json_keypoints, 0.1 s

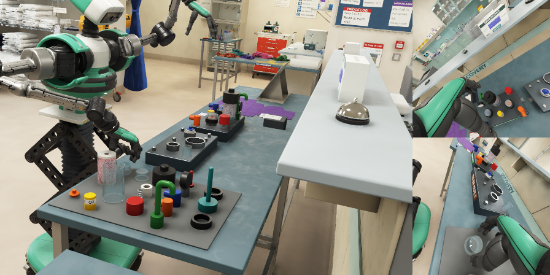R 322 -311 48, 0 0 -100, 61 79 0, 53, tips 15 13 124, 24 81 125, 6 81 125, -10 40 66, -21 39 60. L 426 252 447, 0 0 -100, -100 0 0, 96, tips 15 12 123, 21 -106 124, 4 -106 125, -13 -107 122, -28 -104 102. Base. Camera 818 -1459 575, -18 93 -33, 97 21 8
{"right": {"points": [321.1, -311.5, 168.4, 299.3, -340.6, 48.3, 343.9, -282.3, 48.5], "thumb": [14.8, 12.7, 124.3], "index": [24.0, 81.1, 125.2], "middle": [6.1, 81.3, 125.2], "ring": [-9.7, 40.0, 66.1], "little": [-21.3, 39.3, 59.8]}, "left": {"points": [425.9, 251.9, 567.0, 368.0, 252.3, 446.9, 484.0, 252.6, 447.0], "thumb": [15.1, 12.0, 123.1], "index": [21.1, -105.7, 124.2], "middle": [4.0, -106.2, 125.3], "ring": [-12.5, -106.9, 121.5], "little": [-28.1, -104.4, 102.2]}, "base": [0.0, 0.0, 0.000]}

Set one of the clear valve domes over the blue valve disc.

{"right": {"points": [321.2, -311.4, 150.7, 302.6, -336.4, 30.6, 340.8, -286.3, 30.8], "thumb": [14.8, 18.9, 124.3], "index": [24.0, 76.0, 125.2], "middle": [6.1, 76.3, 125.2], "ring": [-9.7, 40.1, 65.6], "little": [-20.8, 39.5, 59.1]}, "left": {"points": [426.3, 251.8, 566.8, 368.3, 252.2, 446.8, 484.3, 252.5, 446.9]}, "base": [0.0, -0.1, 0.000]}
